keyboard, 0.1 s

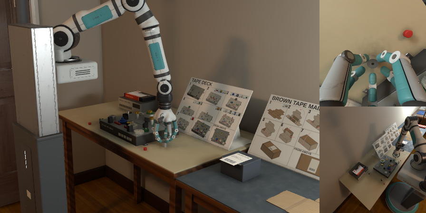R 24 644 1790, 0 100 0, -41 0 91, 37, tips 0 -26 147, 25 -8 147, 15 21 146, -16 22 146, -25 -8 147. Base. Camera 1484, 0 26 96, 100 0 0

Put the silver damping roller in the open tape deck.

> f5 x1
